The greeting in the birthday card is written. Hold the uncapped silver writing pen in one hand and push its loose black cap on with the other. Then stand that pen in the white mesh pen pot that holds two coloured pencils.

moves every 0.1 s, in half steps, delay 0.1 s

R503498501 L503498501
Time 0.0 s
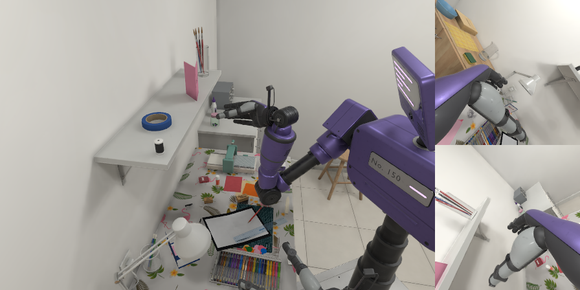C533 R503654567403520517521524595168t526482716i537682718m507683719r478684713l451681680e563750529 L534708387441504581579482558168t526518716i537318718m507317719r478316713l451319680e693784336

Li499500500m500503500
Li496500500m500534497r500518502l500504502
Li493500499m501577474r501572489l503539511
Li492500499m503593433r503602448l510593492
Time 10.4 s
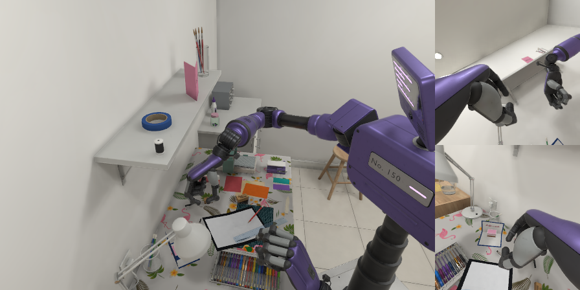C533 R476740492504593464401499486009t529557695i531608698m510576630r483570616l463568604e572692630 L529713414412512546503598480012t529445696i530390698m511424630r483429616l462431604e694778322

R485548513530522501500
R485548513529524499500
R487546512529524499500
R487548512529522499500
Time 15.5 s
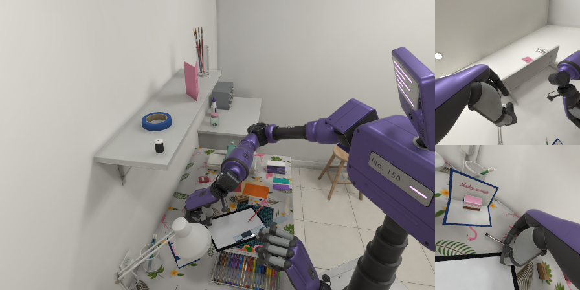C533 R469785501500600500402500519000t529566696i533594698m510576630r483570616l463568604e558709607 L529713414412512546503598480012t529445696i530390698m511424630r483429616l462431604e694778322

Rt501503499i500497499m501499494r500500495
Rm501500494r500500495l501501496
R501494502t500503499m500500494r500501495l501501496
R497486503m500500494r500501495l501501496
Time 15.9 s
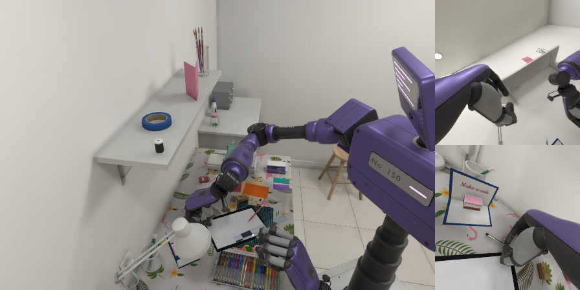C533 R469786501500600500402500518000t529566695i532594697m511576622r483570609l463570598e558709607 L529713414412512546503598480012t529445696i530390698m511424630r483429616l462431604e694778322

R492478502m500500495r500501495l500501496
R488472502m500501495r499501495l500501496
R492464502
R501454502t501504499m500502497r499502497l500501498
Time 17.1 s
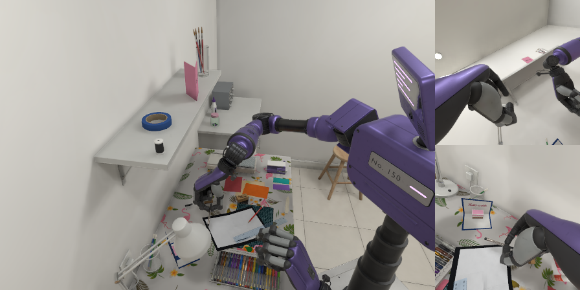C533 R486758500510597477402514515000t529567696i532594698m511578613r483574601l462572592e565699621 L529713414412512547503598480012t529445696i530390698m511424630r483429616l462431604e694778322

R564474477473494473500e511492513
R559472469474494471500
R552470460480492469500
R547468451481492466500
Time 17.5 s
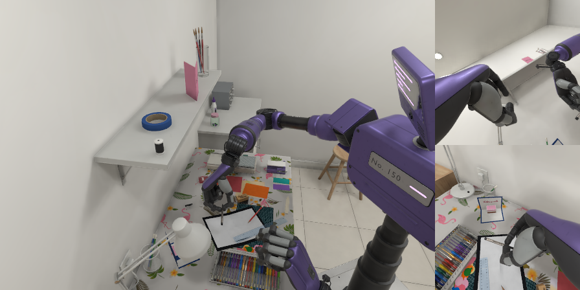C533 R501752493529587460406534507000t529567696i532594698m511578613r483574601l462572592e572695629 L529713414412512546503598480012t529445696i530390698m511424630r483429616l462431604e694778322

R540464441485492465500
R536464434489494466500
R531462427491494465500
R528462424493496464500
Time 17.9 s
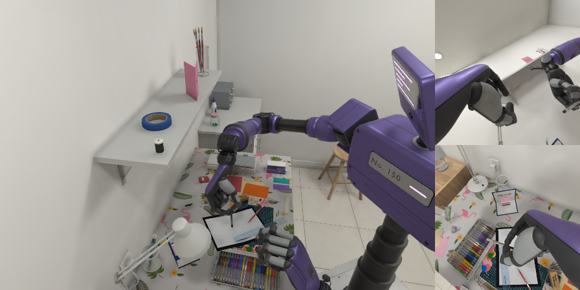C533 R510744480551573454418557498000t529567696i532594698m511578613r483574601l462572592e565698622 L529713414412512546503598480012t529445696i530390698m511424630r483429616l462431604e694778322

R524462423493496464500
R521462422495496464500e438520396
R520464418495498466500e438512390
R518462417498498467500
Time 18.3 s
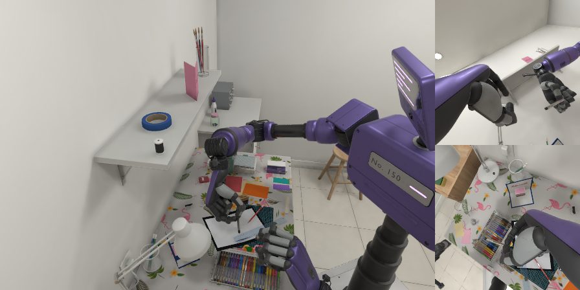C533 R516735463570554452436577494000t529567696i532594698m511578613r483574601l462572592e554702604 L529713415412512546503598480012t529445696i530390698m511424630r483429616l462431604e694778322

R516462417498500467500
R516464419498502467500
R516466424499502469500
R515468428497502471500
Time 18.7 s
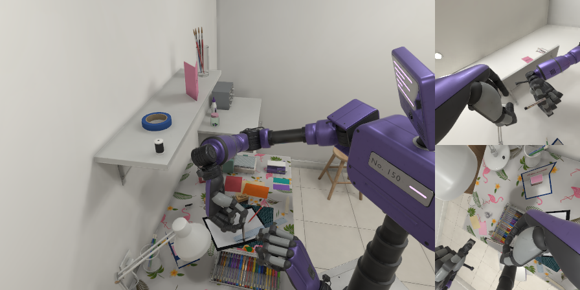C533 R520726445581533452459591493000t529567696i532594698m511578613r483574601l462572592e544704584 L529713414412512546503598480012t529445696i530390698m511424630r483429616l462431604e694778322

R512470438498502475500
R511476450498502480500
R509482462498504486500
R509488474499504490500
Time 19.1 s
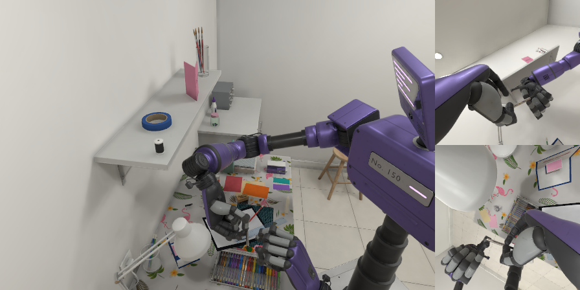C533 R523719432586518452476597494000t529567696i532594698m511578613r483574601l462572592e539705568 L529713414412512546503598480012t529445696i530390698m511424630r483429616l462431604e694778322

R504492486498502494500
R501496497
hold
hold
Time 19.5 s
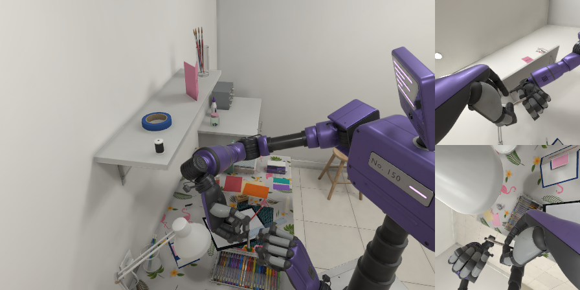C533 R523718430586514451480598493000t529567696i532594698m511578613r483574601l462572592e539705564 L529714414412512546503598480012t529445696i530390698m511424630r483429616l462431604e694778322

R504498501500502500500t500503499i501496498
hold
R504500501500504500500 L501500504500498500500
R507500502497512499500 L501502510501492502500
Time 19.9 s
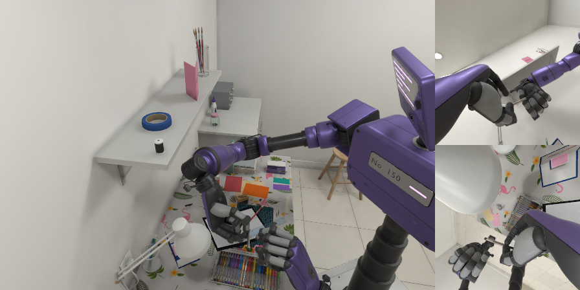C533 R523718430585514450480598494000t529567696i532594698m511578613r483574601l462572592e539706565 L529713414412512546503598480012t529445696i530390698m511424630r483429616l462431604e694778322

R512498505497520497500 L500502515501484502500
R513498506497524497500e514516538 L500504521503478503500
R510498505497524497500 L492504521503480503500
R512500505497522497500 L477508520503484501500
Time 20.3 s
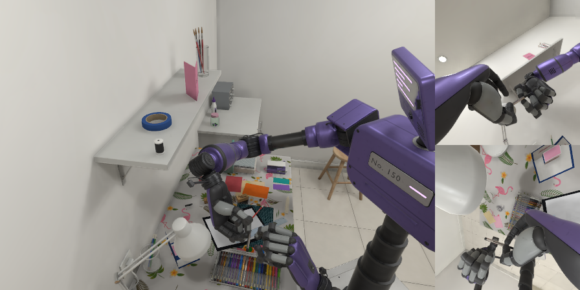C533 R525718429577512438481598495000t529567696i532593698m511578613r483574601l462572592e542708573 L528714417407510536504598482012t529445696i530390698m511424630r483429616l462431604e697784335

R509498503497518497500 L468504517
L473502513
L483500507500498500500
L494500502
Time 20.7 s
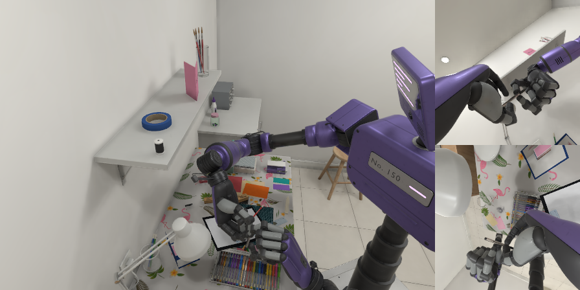C533 R526718429570510429481598495000t529567696i532593698m511578613r483574601l462572592e546711582 L521715420405509531504598483012t529445696i530390698m511424630r483429616l462431604e695788349

L501498502
R503498501
hold
hold
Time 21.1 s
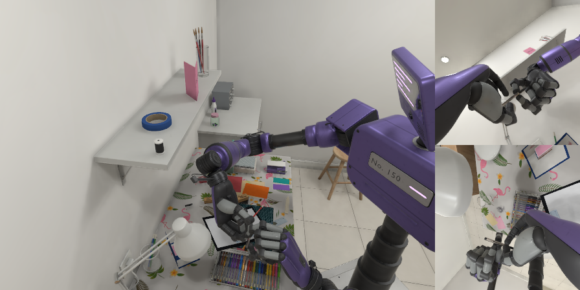C533 R526718429571510430482598495000t529567696i532593698m511578613r483574601l462572592e546711582 L521716420405510531504598482012t529445696i530390698m511424630r483429616l462431604e694788350

hold
hold
R501500502
hold
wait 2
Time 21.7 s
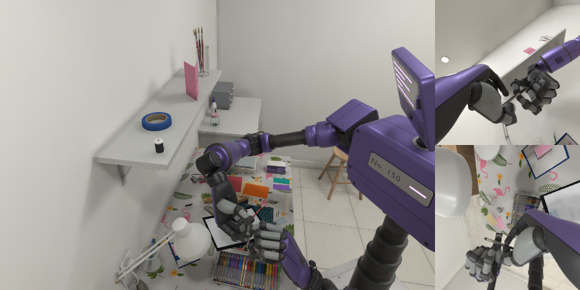C533 R525718429571510430482598495000t529567696i532593698m511578613r483574601l462572592e546711582 L521716420405510531504598482012t529445696i530390698m511424630r483429616l462431604e694788350

Lt500495500i500505500
hold
Li500505500
Lt500498500i501505500
Li501505500
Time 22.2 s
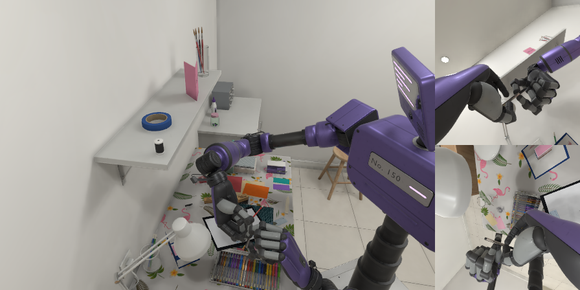C533 R525718429571510430482598495000t529567696i532593698m511578613r483574601l462572592e546711582 L521716420405510531504598482005t529441696i530394698m511424630r483429616l462431604e694788350

Lt500498500i501505500
Lt500497500i500505500
Lt500497500i500505500
Lt500496500i500506500
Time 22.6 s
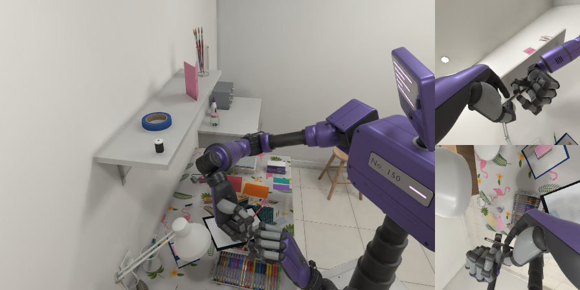C533 R525718429571510430482598495000t529567696i532593698m511578613r483574601l462572592e546711582 L521716420405510531504598482000t529438696i531400698m511424630r483429616l462431604e694788350

Lt500496500i501506500
Lt500501499i500502499
Lt500499499i500503498m500500499r500500499l501500499
Lt500498498i500503497m500500495r500500495l501500496
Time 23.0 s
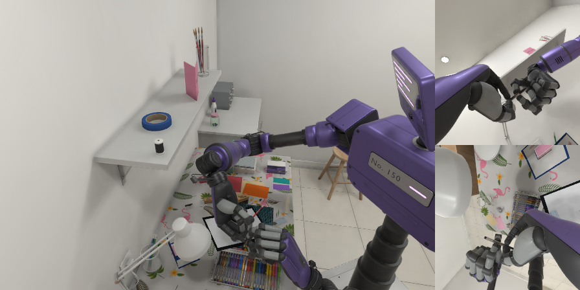C533 R525718429571510430482598495000t529567696i532593698m511578613r483574601l462572592e546711582 L521716420405510531504598482000t529435696i532405699m511424629r483429616l462431604e694788350

Lt501495499i501505498m500501494
Lt501495499m500500494r500500495l501499496
Lt501494499i501504499m500500494r500500495l501499496
Li501505498m500500494r500499495l501499496
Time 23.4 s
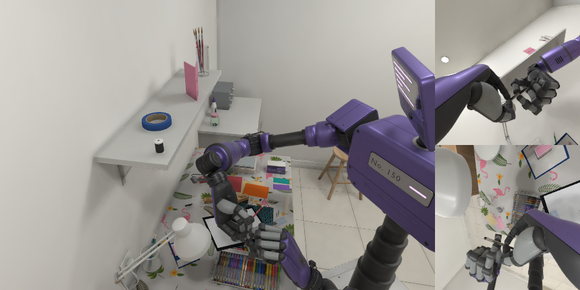C533 R525718429571510430482598495000t529567696i532594698m511578613r483574601l462572592e546711582 L521715420405510531504598483000t530435695i532407697m512424623r483429611l463431600e694788350

Lt501493497i501506497m500500495r500499495l501499496
Li501507497m500500495r500499495l500499496
R504496499501500502500t500502499i500498499 Lt501492497m500500495r499499495l500499496
R504496499501502504500t500501500i500499500 Lm500499495r499499495l500499496
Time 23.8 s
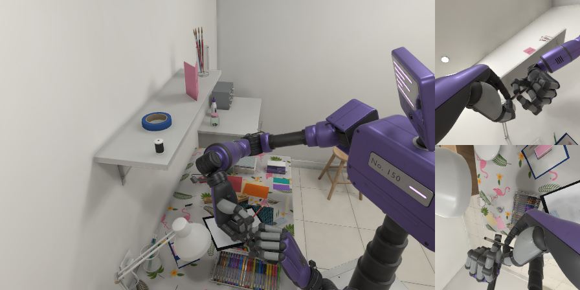C533 R525718429571510430482598495000t529567696i532594698m511578613r483574601l462572592e546711582 L521715420405510531504598483000t530434696i532407697m512424616r483429604l463429594e694788350

R503496501502502506500t500498500i500501500
R503496501502500506500t500497500i500503500 Lm500498497r500498497l500498497
R503496501502500506500t500495500i500504500
Rt500493500i499509500m500499503r500499503l500499502
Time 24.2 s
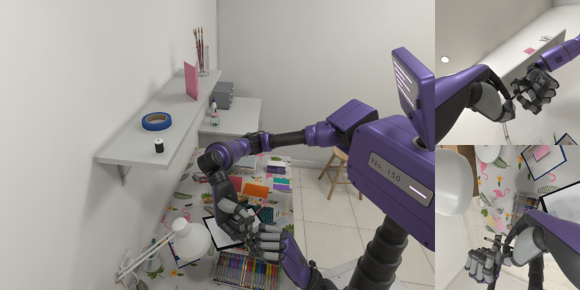C533 R525718429570513429478598497000t529565696i532595698m511578613r483574601l462572592e546710582 L521715420405510531504598483000t530434696i532407698m512423611r483428599l462428590e694788350

R498496507t501491500i498514500m500500504r500496506l501497505 Lm500499499r499497499
R486494517t501494500i498514499m499500511r500496507l500498504
R469492533503502501500i498507500m499500511r500496506l500499503
R455492550507504502500i499500500m500499509r500498505l501500503
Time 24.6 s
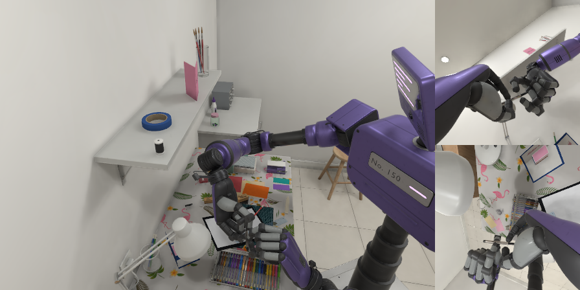C533 R524718431569514429477597497011t529556696i530610698m511578619r483571606l462570596e546709583 L521716420405510531504598483000t530433696i532408697m512421609r482425598l461426589e694788350

R447496563513506502500i500496501m500500504r500500504l501500503
R440506569521512506500m500500503r500500503l501500503
R441514571528516508500i500498500m500500503r500501503l501500503
R441514571532518509500r500501503l501500503
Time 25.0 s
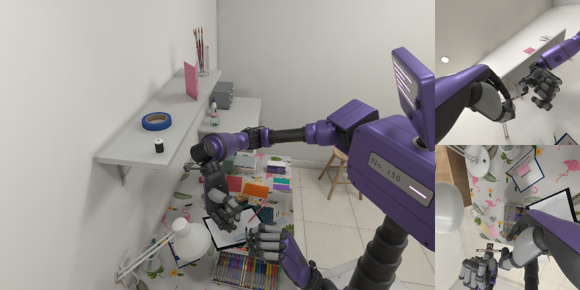C533 R512719443565522427475597508011t529556696i530610699m511577627r483569612l462570599e546703588 L521716420405510531504598482000t530433696i532408697m512421609r482425598l461426589e694788350

R440516569534516508500l500500503
R440518567534516508500r500501502l500499502e482456483
R440520567535516510500l501499502e481458479
R442522567535516510500e481464473
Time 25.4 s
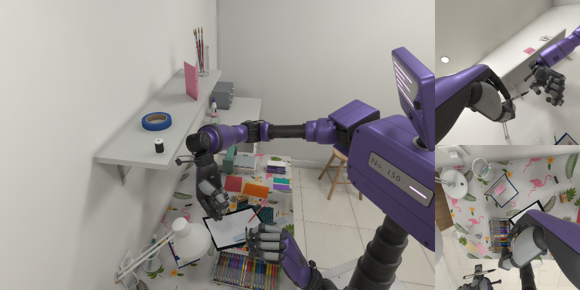C533 R497724458554542427473591533011t530556696i530609699m511576629r483570615l462569603e544694591 L521716420405510531504598482000t530433696i532408697m512421609r482425598l461426589e694788350

R441528565535516510500e478470465
R440532561535514510500e478462465
R442536561537512511500e478454463
R442538561538512513500e478460459
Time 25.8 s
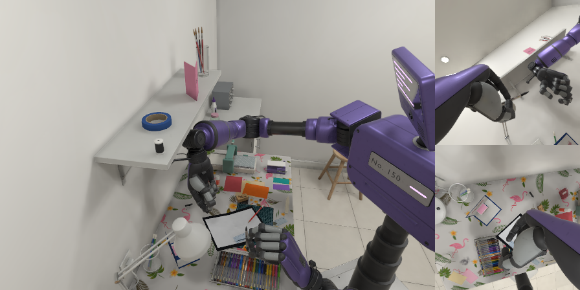C533 R483732473543562435473578556011t530556696i530609699m511576629r483570616l463568604e542686590 L521716420405510531504598482000t530433696i532408697m512421609r482425598l461426589e694788350

R446542561536512514500e478464457
R449548564534510514500e482466464
R452548568535508516500e485476465
R459544570535506518500e488490468 L503498501
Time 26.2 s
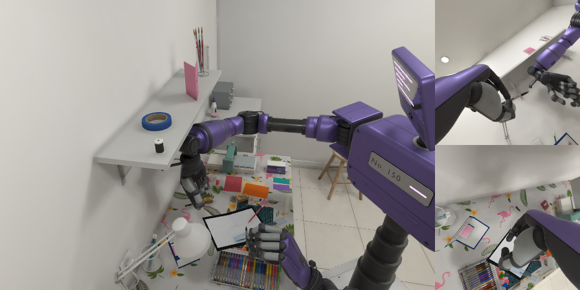C533 R470742488534579450473560576011t530556696i530609699m511576629r483570616l463568604e540677587 L521716420405510531504598482000t530433696i532408697m512421609r482425598l461426589e694787350

R466542572534506521500e490500474
R472540578534506521500e495502485
R477534585534504521500
R480528590532504521500
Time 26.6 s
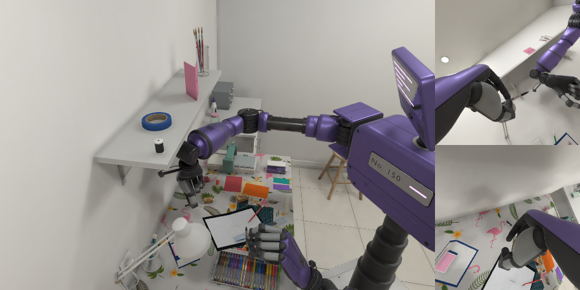C533 R460753505522593469470536588011t530556696i530609699m511576629r483570616l463568604e540674587 L521716420405510531504598483000t530433696i532408697m512421609r482425598l461426589e694788350

R485522591530506522500
R490520593529506520500
R494526586526504517500e500508500
R504544566521504512500
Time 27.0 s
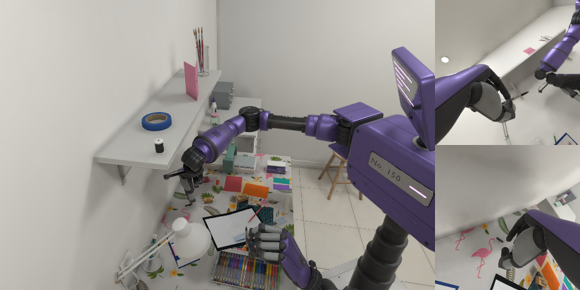C533 R455759526507599490469512594011t530556696i530609699m511576629r483570616l463568604e542675593 L521716420405510531504598482000t530433696i532408697m512421609r482425598l461426589e694788350

R514558544513504508500
R519562521 Lt501493496i501505498
R519554508
R514540504502500499500
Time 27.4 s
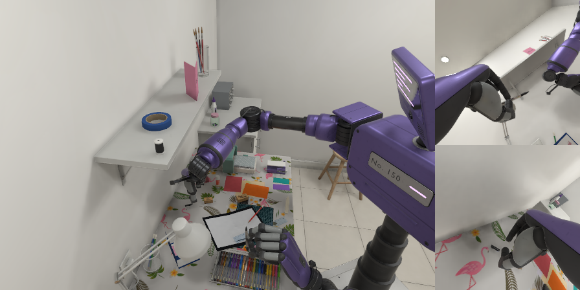C533 R456770537500600499471501596011t530556696i530609699m511576629r483570616l463568604e545679598 L521716420405510531504598482000t530433696i532408698m512421609r482425598l461426589e694788350

R509524503i501499500m499500501
R507510502
hold
Ri500499499
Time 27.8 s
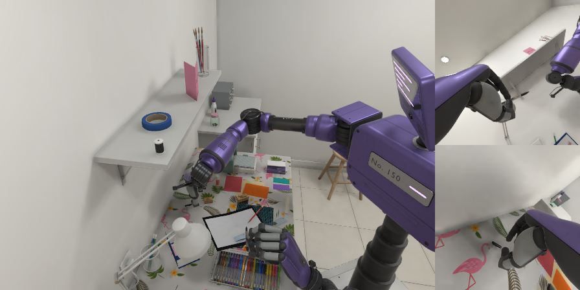C533 R458776538500600500470500596010t530556696i531609699m510576630r483570616l463568604e545682598 L521716420405510531504598482000t530433695i533408698m512421609r482425598l461426589e694788350

Ri499499499
R502498499
hold
Ri501500500
R502496499
hold
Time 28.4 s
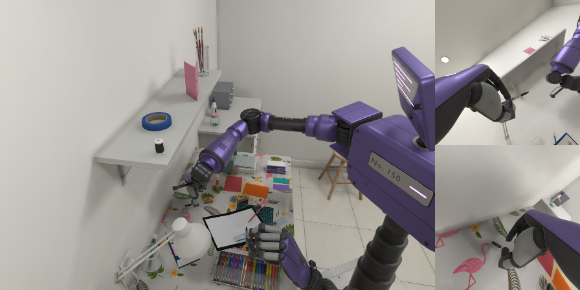C533 R458776538501600500471500596010t530556696i531609698m510576630r483570616l463568604e545682598 L521716420405510531504598482000t530433695i533408698m512421609r482425598l461426589e694788350

hold
hold
R493510498500498500500i499500500
R482520495500496500500e484510463
R479522494501496502500
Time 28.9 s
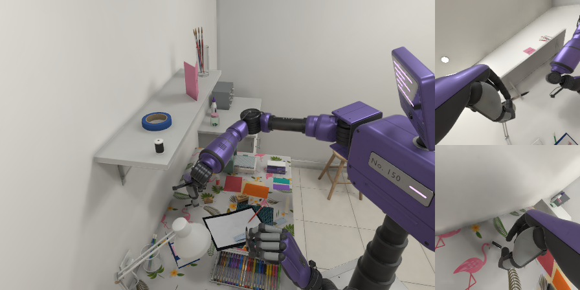C533 R458777537501600500470500595010t530556696i531609698m510576630r483570616l463568604e545682597 L521715420405510531504598482000t530433695i533408698m512421609r482425598l461426589e694788350

R482518495501496502500
R491520497
R497524499
R503520501499500504500
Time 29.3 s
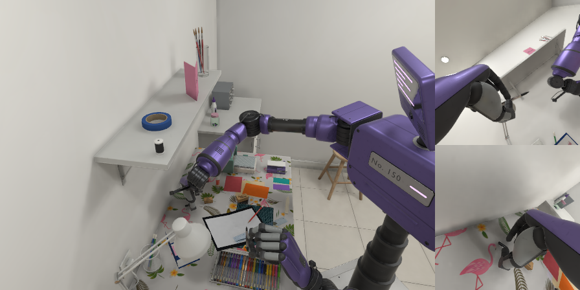C533 R454782536502600501467500595010t530556696i531609698m510576630r483570616l463568604e544683594 L521715420405510531504598482000t530433695i533408698m512421609r482425598l461426589e694787350

R504514501
hold
hold
hold
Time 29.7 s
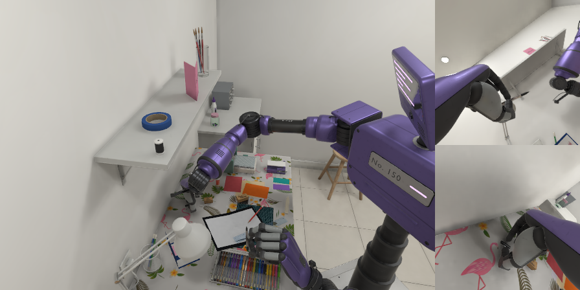C533 R453785537500600500467499595010t530556696i531609698m510576630r483570616l463568604e544685594 L521715420405510531504598482000t530433695i533408698m512421609r482425598l461426589e694787350

R502502499
Rt500504500i500496501
Rt500505500
Ri501496501
Rt500503500i501495500m499500500
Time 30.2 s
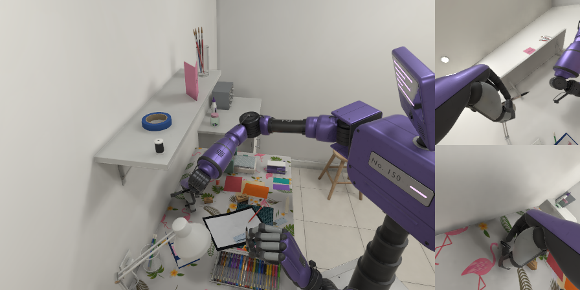C533 R453785536500600501468499595006t530559696i531606698m510576630r483570616l463568604e544685594 L521716420405510531504598482000t530433695i533408698m512421609r482425598l461426589e694787350

Ri501495500
Rt500502500i501495500
Rt500503500i501496501
Rt499503500i500496501
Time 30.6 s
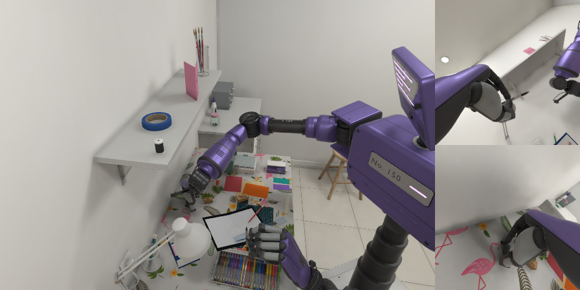C533 R453786536500600500468499595000t530562696i532601698m510576630r483570616l463568604e544685594 L521716420405510531504598482000t530433695i533408698m512421609r482425598l461426589e694787350

Rt500504500i500496501
Rt500504499i500496500
Rt500500499i499500500
Rt500501499i500498499m500501498r500500497l500500498
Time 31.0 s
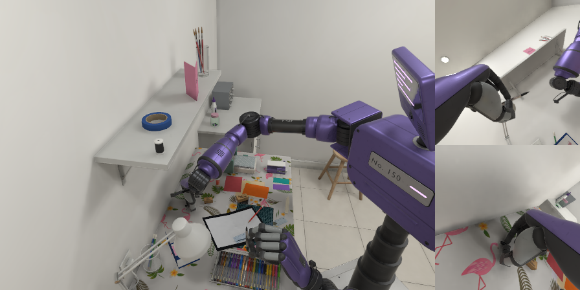C533 R453785536500600500468499595000t529565696i533597698m509576630r483570616l463568604e544685594 L521716420405510531504598482000t530433695i533408698m512421609r482425598l461426589e694787350

Rt500502499m501499494r500500495l501500495
Ri500497499m501499494r500500495
Rt500503499i499498500m501500494r500500495l501501496
Rm501500494r500500495l501501496
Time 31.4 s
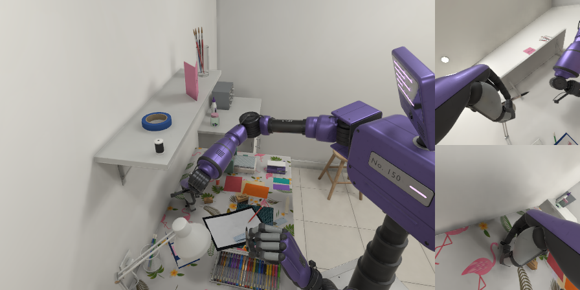C533 R453786536500600500468500595000t529566695i533596697m510575624r483570611l463569600e544685594 L521716420405510531504598482000t530433695i533408698m512421609r482425598l461426589e694787350

R503500501t500504499m501500495r500501495l501501496
Rm500500495r500501495l500501496
R504494501t501504498m500501495r499501495l500501496 L503492501501502496500
R504486501 L503484503499504490500
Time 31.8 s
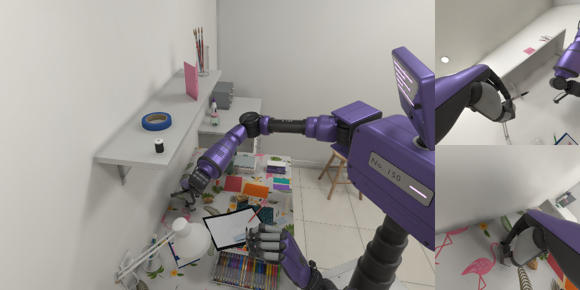C533 R453786536500600500467500595000t529566696i532595697m512576618r483571606l463570595e544685594 L521716420405510531504598482000t530433695i533408698m512421609r482425598l461426589e694787350

R503480501i500498499m500502497r499502497l500502498 L503476503499506484500
R502474499i500497499 L505470503498508480500
R502462499r500503498l500501499e490490480 L505466503498510475500t502492496
R503450501e488480481 L506462505498512473500
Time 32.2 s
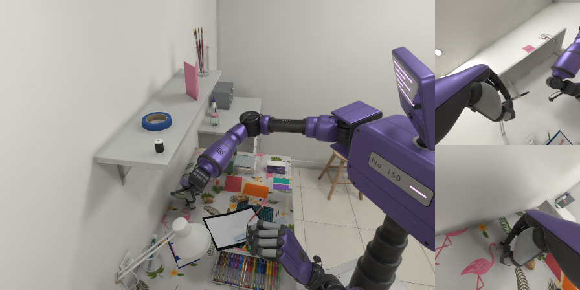C533 R454782536500600500467500595000t529567695i532595698m511578613r483572601l462572592e544684595 L521712421408520534515597482000t530433695i533408698m512421609r482425598l461426589e688782336

R504430501500498500500 L506460506497512471500
R508418498500494500500 L506462506495512472500
R515424493502484499500 L504462507495512472500
R527440492504472499500 L504464505495510472500
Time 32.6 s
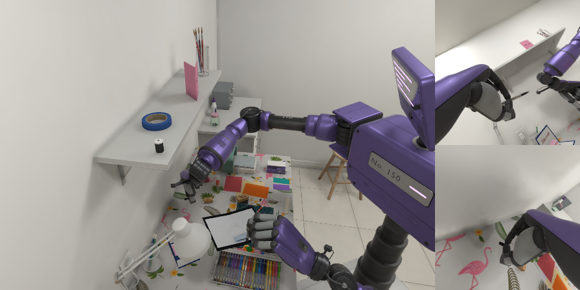C533 R454768536498600500465499594000t529567695i532595698m511578613r483574600l462572591e545678598 L522706423417539540534592480000t530433695i533408698m512421609r482425598l461426589e671765312

R532454490504466501500 L502466506495508470500
R536462488503464501500e511482522 L504466511494508468500
R535468485503464501500 L504466511494506468500
R534474483504464501500 L504470511492502469500
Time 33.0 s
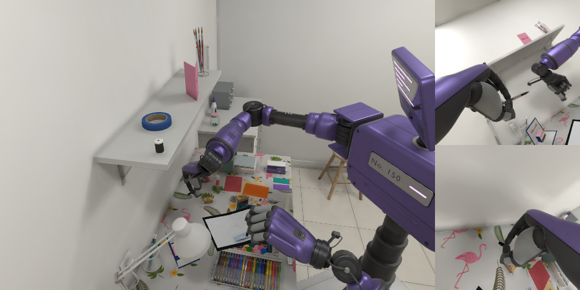C533 R460757534497600503444496583000t529567695i532595698m511578613r483574600l462572591e549672606 L523701424430557543552582475000t530433695i533408698m512421609r482425598l461426589e655743297

R536478480506464500500 L502480514492498469500
R536480476504466499500 L502492518492490473500
R538478473506466498500 L504512520494482481500i500504499
R539478471506464498500e504490505 L504528520494474489500
